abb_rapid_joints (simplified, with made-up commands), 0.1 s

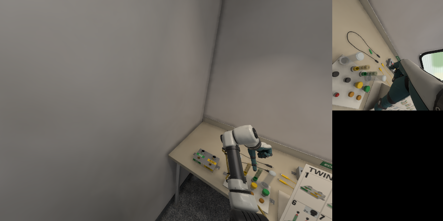R joints 40 4 74 -38 -95 20, 546 -389 202, -30 -34 -89, 75 -66 0, 72, tips 15 -12 123, 15 106 124, 6 43 75, -10 40 66, -21 38 60. Torso joints 439. Base. Camera 83 9 719, 86 12 -49, 14 -99 0
MoveAbsJ [40.1,4.4,74.4,-38.3,-94.9,19.6], v10, fine, tool0;
g_MoveTo 71.7;
Set_thumb [15.1,-12.3,123.0];
Set_index [15.5,105.5,123.8];
Set_middle [6.0,43.4,74.6];
Set_ring [-9.7,40.0,66.4];
Set_little [-20.8,38.5,59.8];
Set_torso [439.4];
Set_base [0.0,0.0,0.0];

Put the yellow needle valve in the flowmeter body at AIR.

MoveAbsJ [39.5,4.0,76.4,-38.5,-96.4,20.2], v80, fine, tool0;
g_MoveTo 56.7;
Set_thumb [15.1,-1.3,124.0];
Set_index [15.5,94.5,124.8];
Set_middle [6.4,43.1,74.5];
Set_ring [-9.8,40.0,66.2];
Set_little [-20.7,38.6,59.3];
Set_base [0.1,0.1,0.0];
